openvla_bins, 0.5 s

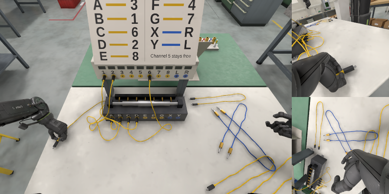R 438 79 487, -92 -19 34, 17 59 79, 24, tips 13 14 90, 13 64 91, 5 37 62, -8 34 55, -18 33 50. L -426 215 673, -17 86 49, -98 -18 -4, 0, tips 15 -30 90, 16 -44 91, 5 -37 60, -8 -34 53, -18 -33 48. Base. Head 0 53. Camera 675, 0 -60 -80

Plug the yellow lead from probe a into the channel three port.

128 128 128 128 128 128 75 128 128 128 128 128 128 128 128 128 128 128 128 128 128 128 128 125 123 128 128 128 0 128 132 131 127 125 131 128 128 125 128 128 126 128 128 126 128 128 128 128 128
